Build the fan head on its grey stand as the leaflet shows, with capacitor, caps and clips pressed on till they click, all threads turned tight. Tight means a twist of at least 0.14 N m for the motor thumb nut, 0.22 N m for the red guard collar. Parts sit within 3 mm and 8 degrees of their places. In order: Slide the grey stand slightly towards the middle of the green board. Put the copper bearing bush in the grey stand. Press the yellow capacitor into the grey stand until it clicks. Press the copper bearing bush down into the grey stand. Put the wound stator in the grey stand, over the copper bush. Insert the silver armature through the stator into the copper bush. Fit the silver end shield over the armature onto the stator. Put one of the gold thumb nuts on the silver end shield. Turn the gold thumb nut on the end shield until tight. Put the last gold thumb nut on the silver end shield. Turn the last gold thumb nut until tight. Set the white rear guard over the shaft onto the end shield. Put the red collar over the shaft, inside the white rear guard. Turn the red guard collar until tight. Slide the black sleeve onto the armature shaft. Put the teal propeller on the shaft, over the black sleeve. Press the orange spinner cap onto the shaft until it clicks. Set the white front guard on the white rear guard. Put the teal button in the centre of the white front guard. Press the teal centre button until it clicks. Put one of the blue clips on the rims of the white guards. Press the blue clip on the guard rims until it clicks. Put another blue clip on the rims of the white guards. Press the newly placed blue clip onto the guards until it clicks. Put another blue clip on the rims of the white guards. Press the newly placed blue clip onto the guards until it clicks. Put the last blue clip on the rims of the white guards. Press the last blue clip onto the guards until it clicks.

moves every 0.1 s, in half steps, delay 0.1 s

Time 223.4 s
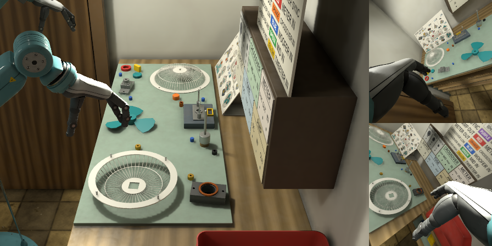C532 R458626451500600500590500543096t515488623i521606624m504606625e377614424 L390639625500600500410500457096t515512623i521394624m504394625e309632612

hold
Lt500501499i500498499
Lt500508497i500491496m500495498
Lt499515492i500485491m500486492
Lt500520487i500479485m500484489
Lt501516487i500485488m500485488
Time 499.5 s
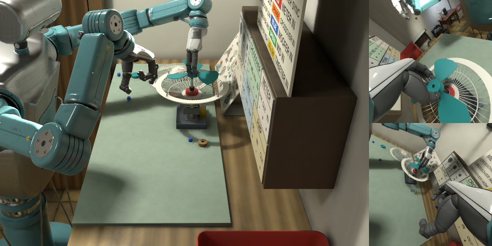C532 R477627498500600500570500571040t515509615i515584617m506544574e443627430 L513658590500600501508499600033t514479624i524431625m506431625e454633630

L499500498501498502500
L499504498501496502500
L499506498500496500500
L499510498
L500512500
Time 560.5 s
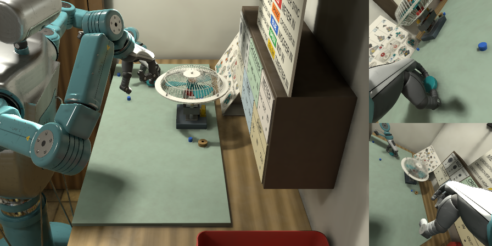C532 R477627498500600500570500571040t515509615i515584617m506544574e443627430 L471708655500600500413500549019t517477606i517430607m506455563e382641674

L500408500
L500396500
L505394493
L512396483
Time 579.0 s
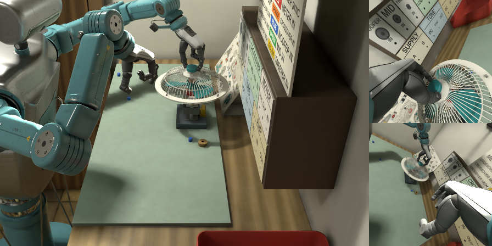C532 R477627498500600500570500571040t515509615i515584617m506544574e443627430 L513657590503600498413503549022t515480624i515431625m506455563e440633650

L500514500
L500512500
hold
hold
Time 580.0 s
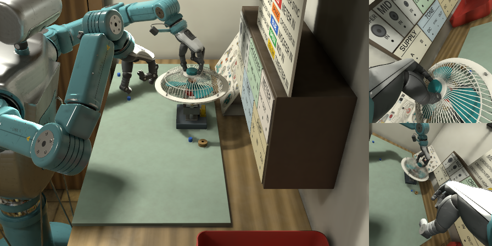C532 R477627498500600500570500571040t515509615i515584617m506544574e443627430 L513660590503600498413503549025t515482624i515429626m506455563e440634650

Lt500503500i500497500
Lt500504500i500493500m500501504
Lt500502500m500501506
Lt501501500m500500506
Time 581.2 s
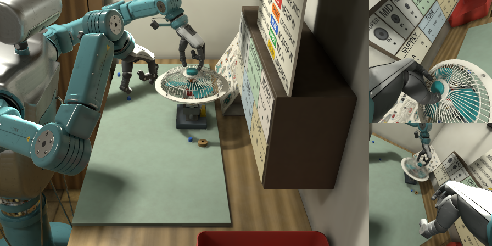C532 R477627498500600500570500571040t515509615i515584617m506544574e443627430 L512655590499600500413499550024t515481624i515427625m506456574e442632648

Lt500496500i500505500
Lt500496500i500505500
Lt500496500i500505500
Lt500495500i500505500
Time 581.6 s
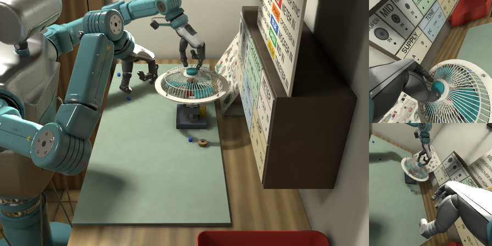C532 R477627498500600500570500571040t515509615i515584617m506544574e443627430 L512655590499600500413499550016t516476625i515433625m506456574e442632648

Lt500495500i500505500
Lt499495500i500505500
Lt499495500i500505500
Lt500495500i501505500
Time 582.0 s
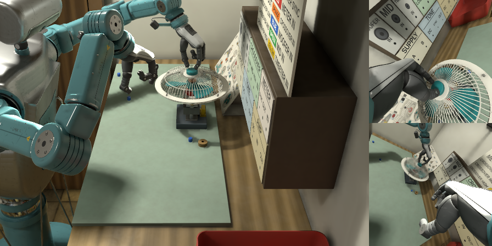C532 R477627498500600500570500571040t515509615i515584617m506544574e443627430 L512655590499600500413499550007t515470625i516439626m506456574e442632648

Lt500495500i500505500
Lt500495500i500505500
Lt500495500i501506500
Lt500495500i501505500
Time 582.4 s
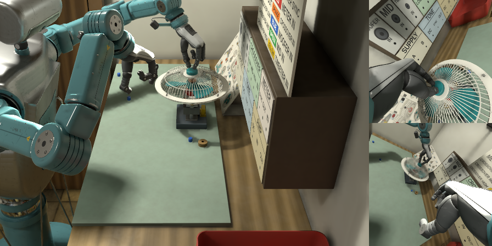C532 R477627498500600500570500571040t515509615i515584617m506544574e443627430 L512655590499600500413499550000t515464625i516445626m506456574e442632649

Lt500495500
Lt500497499i500502499
Lt501487495i502514495m500500499
L500504500t502481492i504520491m500500497
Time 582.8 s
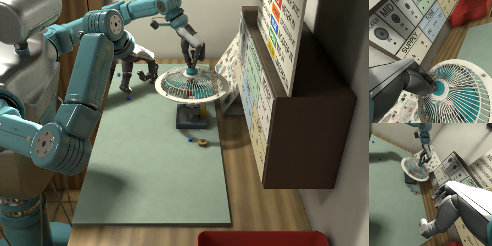C532 R477627498500600500570500571040t515509615i515584617m506544574e443627430 L512655590499600500413499550000t515460625i517448626m506456574e442632648

L500508500t501490497i502511496
L500512500t501498499i501503499m500500497
L500514500t501498499m500500497
L500518500t501490496i502511496m500500497
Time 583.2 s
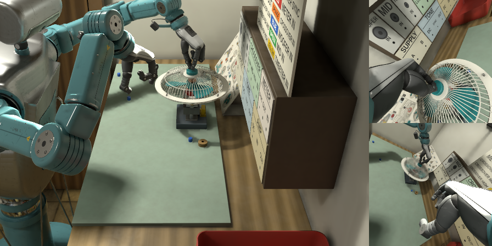C532 R477627498500600500570500571040t515509615i515584617m506544574e443627430 L512657590500600500413500550000t515460624i517449625m506456570e441632649

L500522500t504472486i506528484m500500497
L500528500t507458474i510542470m500500497
L501532502t507456472i510543467m500500497
L499534503m500500497
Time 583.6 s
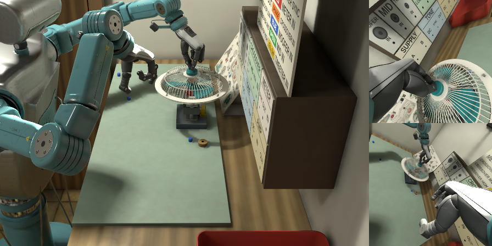C532 R477627498500600501570499571040t515509615i515584617m506544574e443627430 L512657590501600499413501549000t512457623i517451625m506456566e441633649

Lt512460473i510541468m500499498
Lt512476484i504516487m500500499
Lt510480487i501508494
Lt510482489i502510491
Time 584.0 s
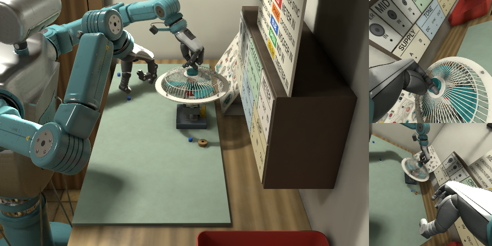C532 R477627498500600500570500571040t515509615i515584617m506544574e443627430 L512660591500600499413501549000t510438613i522475612m506452564e441634650

L504510498501500502500i503514487
L503502496
L501494497i503512489m500502500
L499486498t506488492i503506495m500500499
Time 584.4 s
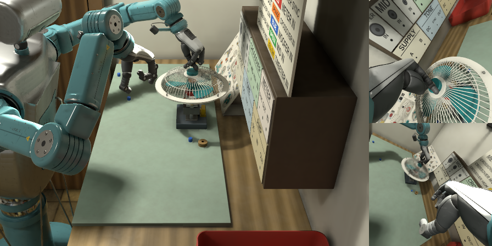C532 R477627498500600500570500571040t515509615i515584617m506544574e443627430 L512659590500600500413500549000t512438613i522476611m506452564e441634649

L500480500t505493496i502501500m500499498
L500480500t503500500i501495504m500499498
L500478500t502506503i499491506m500499498
L500470500t502512505i500485509e503476492
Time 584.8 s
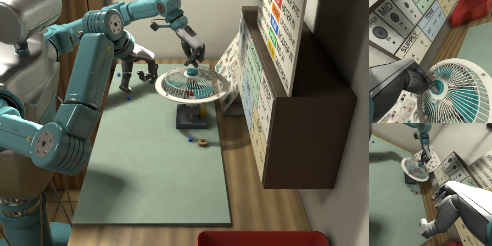C532 R477627498500600500570500571040t515509615i515584617m506544574e443627430 L512656590500600500413500549000t512439614i521473614m506450565e442632648

L500468500t501518507i499478511e503476492
L500474500t501518507i500480510m501503500
L500488500t502513505m501504501
Li501492503m500504502
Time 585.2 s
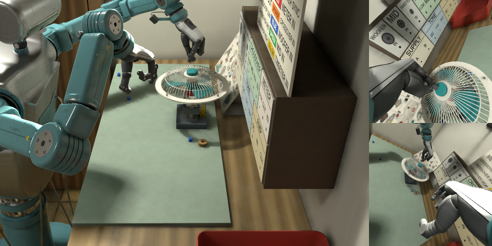C532 R477627498500600500570500571040t515509615i515584617m506544574e443627430 L512650591500600500413500549000t510453620i520457623m506452564e442629647

Lm500503502
Lm500502502
Lt502505501i501495502m500501502
Lt501504501i501494502
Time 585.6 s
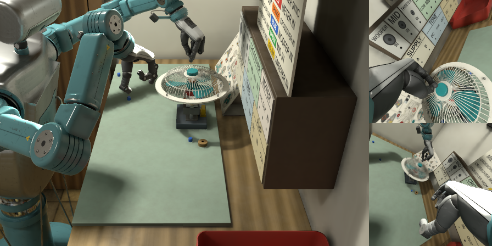C532 R477627498500600500570500571040t515509615i515584617m506544574e443627430 L512649590500600500413500549000t510456621i521453624m506456567e442629647

Lt499515504i499483504m500500502
Lt501529505i497464503m500500503
Lt502545502i498456500m500500505
Lt504538498i498464496m500500505
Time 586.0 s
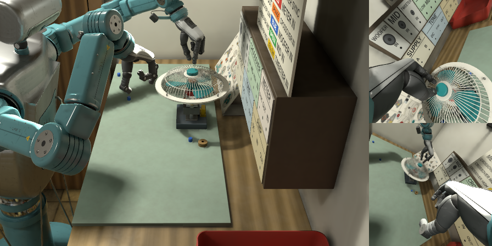C532 R477627498500600500570500571040t515509615i515584617m506544574e443627430 L512649590500600500413500549023t510479626i520426629m506456570e442629647

Li498480496
Lt502513497i498486496
Li498490497
Lt501503500
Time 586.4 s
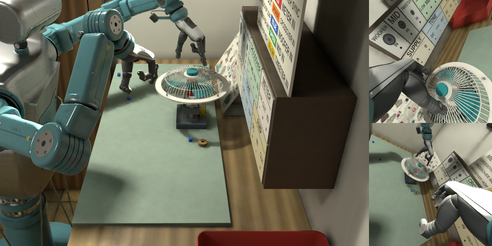C532 R477627498500600500570500571040t515509615i515584617m506544574e443627430 L512649590500600500413500549069t514511623i517398625m506456574e442629647

L499500503t500490501i499505501
L494502510500498500500t500484502i499511502
L481506521t501487501i499511501
L465512538500496500500t501492500i499512495
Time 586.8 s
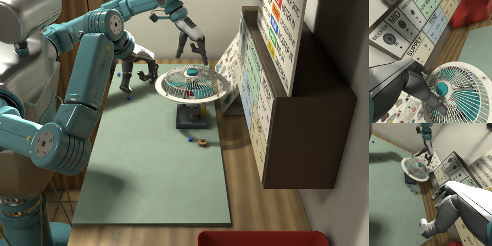C532 R477627498500600500570500571040t515509615i515584617m506544574e443627430 L511650592500600500413500549056t514501626i516404626m506456574e440629650

L451516554500494500500t501497497i500510491
L441520568500492500500t500493492i500511484
L433524576501490502500t500489485i501510487
L430524578501490502500t500490485i501510492
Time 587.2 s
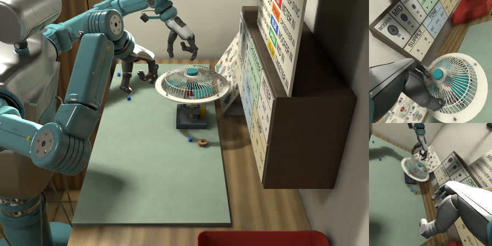C532 R477627498500600501570500571040t515509615i515584617m506544574e443627430 L500654604500600500410500544038t515492620i515420612m506456574e427633661

L428522579501492502500t501490489i501510497
L428522579500492500500t502489495i501506499
L430524578498490501500t501491498i501505500
L430524578499490503500t500498499
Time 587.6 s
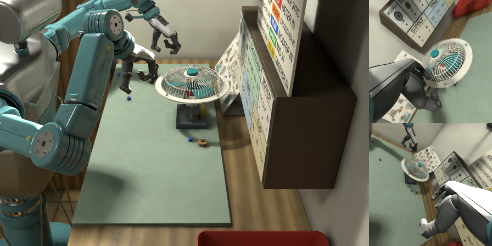C532 R477627498500600501570500571040t515509615i515584617m506544574e443627430 L485658621501600500408501538020t517478607i517431608m506456574e406637671

L430524578501492502500t500501500
L430524578501492502500t500501500i500501500
L430522578500492500500t501497500
L430522578500490500500t500499500i500501500e399514495
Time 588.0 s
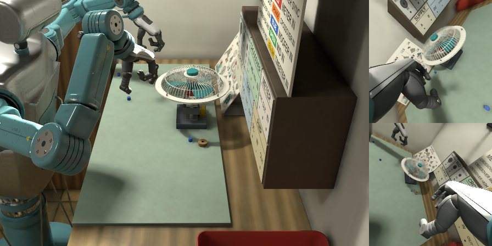C532 R477627498500600501570500571040t515509615i515584617m506544574e443627430 L470664638500600500405500532017t517477606i518433608m506456574e382639674

L430524578501490502500t500495499i501506498m500500499
L430524578501490502500t500498500i500501500m500501500
L431524580501492502500t500499500i499498500
L431524580500492500500t500500501i499497501m500500501
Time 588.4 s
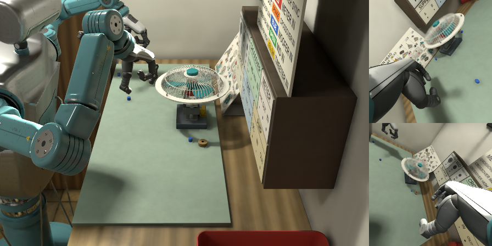C532 R477627498500600501570500571040t515509615i515584617m506544574e443627430 L455669655500600500403500525012t517473606i518436607m506457574e362642670

L432528577500490500500e432518472
L435542571501490502500
L444556562501492502500
L456570549
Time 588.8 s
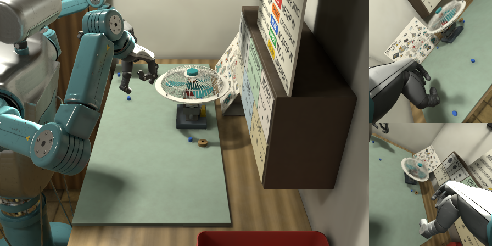C532 R477627498500600501570500571040t515509615i515584617m506544574e443627430 L441676671500600500402500519013t517473607i517433608m506456574e348646664

L471576535500496500500
L483576520e486516489
L491568509e492518493
L497550504
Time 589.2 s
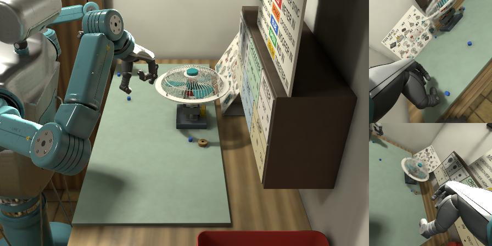C532 R477627498500600500570500571040t515509615i515584617m506544574e443627430 L435692677500600500401500516013t517473607i517433608m506456574e344649661

L500530500
L500512500
hold
L500500500
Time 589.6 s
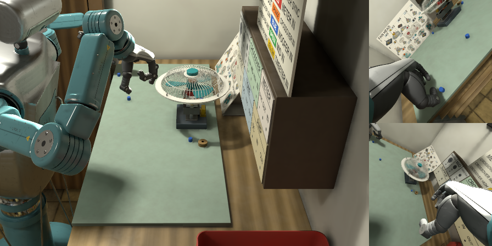C532 R477627498500600500570500571040t515509615i515584617m506544574e443627430 L435698678500600500401500516013t517473607i517433608m506456574e344649661

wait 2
L500506500
L500514500
L499526498
L497536499
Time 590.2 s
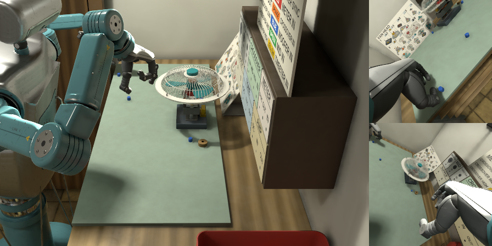C532 R477627498500600500570500571040t515509615i515584617m506544574e443627430 L435700678500600500401500516013t517473607i517433608m506456574e344650661

L498542501
L500542500
L500532500
L500520500
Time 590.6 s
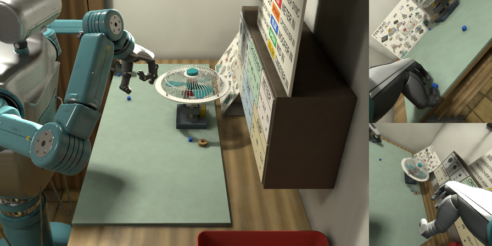C532 R477627498500600500570500571040t515509615i515584617m506544574e443627430 L435709677500600500401500516013t517473607i517433608m506456574e344651661

L500508500
hold
hold
Lt501495500i501505500
hold
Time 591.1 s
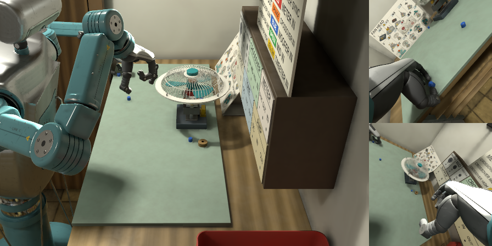C532 R477627498500600500570500571040t515509615i515584617m506544574e443627430 L435710678500600500401500516013t517473607i517433608m506456574e345651661

Li500505500
Li501505500
Lt500499500i501505500
Lt500498500i501505500
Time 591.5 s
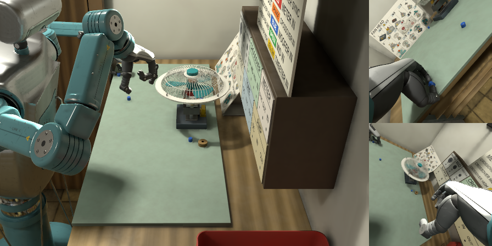C532 R477627498500600500570500571040t515509615i515584617m506544574e443627430 L435710677500600500401500516004t518468607i518440608m506456574e345651661

Lt500501499i500501499
Lt500499498i500502498m500500498
Lt500497498i500502498m500500497
Li500503499m500500497
